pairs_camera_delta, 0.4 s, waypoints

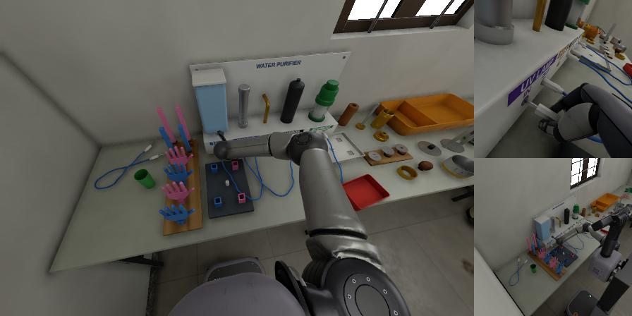R 25 -26 767, -9 16 98, 98 -15 12, 0, tips 13 32 103, 14 44 104, 5 38 54, -8 36 48. Base. Head -11 53. Camera 624, 0 -60 -80

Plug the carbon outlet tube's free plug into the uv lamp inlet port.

position x=+0 y=+0 z=-1 rotation rx=+0.1 ry=+0.0 rz=+0.0 thumb thumb_x=+0 thumb_y=+2 thumb_z=-1 index index_x=+0 index_y=-4 index_z=-1 middle middle_x=+0 middle_y=+0 middle_z=+0 ring ring_x=+0 ring_y=+0 ring_z=+0 | base forward=+0 left=+0 turn_left=+0.0
